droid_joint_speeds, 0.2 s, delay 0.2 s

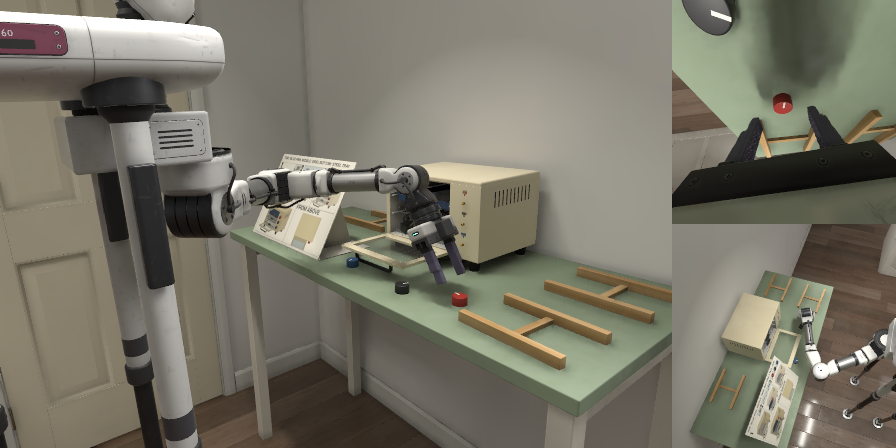R joints -46 86 86 112 -95 -68 16, 709 -187 63, 7 -46 -88, 99 15 0, 64. Torso joints 654. Base. Camera -22 -829 430, 54 80 -25, 82 -57 -4

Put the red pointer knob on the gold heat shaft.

[0.11, -0.08, 0.12, -0.02, 0.18, 0.09, -0.13, 0.51, 0.000, 0.000, 0.000, 0.00]
